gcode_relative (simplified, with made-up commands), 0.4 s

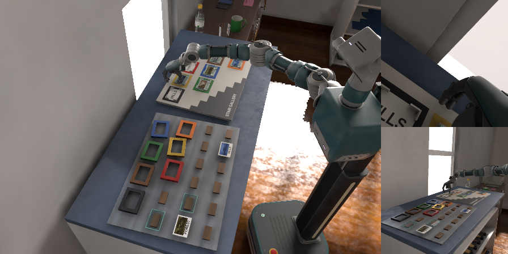R 604 -621 39, 0 0 -100, 90 -43 0, 47, tips 15 16 124, 24 77 126, 6 78 125, -10 40 66, -21 40 59. Base. Camera 672 680 1144, -8 -65 -75, -99 11 1

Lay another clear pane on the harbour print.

G91 G1 X0.2 Y0.2 Z-8.1 A0.0 B0.0 C0.0 S46.0
